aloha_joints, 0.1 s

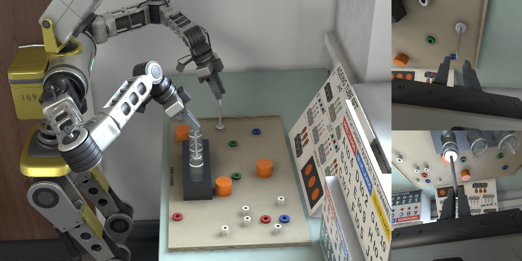R joints 110 74 -87 132 -97 81 -129, 414 -251 242, 56 9 -83, -15 99 0, 7. L joints 92 34 -88 103 75 -79 53, 503 83 144, 37 -12 -92, 31 95 0, 26. Torso joints 416. Base. Camera 408 -1763 1214, 0 84 -55, 100 -3 -3
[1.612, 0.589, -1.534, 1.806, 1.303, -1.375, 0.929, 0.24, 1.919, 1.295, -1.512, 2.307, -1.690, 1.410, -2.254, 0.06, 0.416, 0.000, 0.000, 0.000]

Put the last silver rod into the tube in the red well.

[1.601, 0.593, -1.566, 1.813, 1.283, -1.344, 0.942, 0.24, 1.825, 1.328, -1.570, 2.357, -1.816, 1.322, -2.221, 0.00, 0.417, 0.000, 0.000, 0.000]
